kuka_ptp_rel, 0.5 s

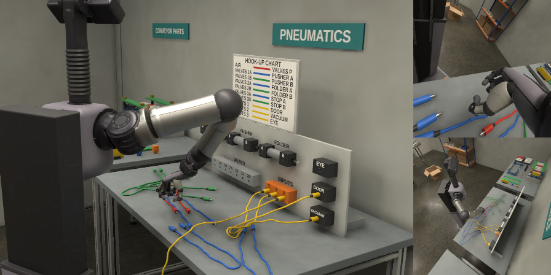R joints 128 57 20 124 142 40 105, 301 -133 915, -24 -3 -97, -8 100 -1, 17, tips 14 19 90, 14 60 91, 5 37 62, -8 34 56. Torso joints 826. Base. Camera -937 -1004 1488, 84 49 -23, 51 -86 1

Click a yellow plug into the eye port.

PTP_REL {A1 2.74, A2 -0.51, A3 -5.37, A4 6.11, A5 -2.32, A6 -11.90, A7 7.45}
GRIP(17.1)
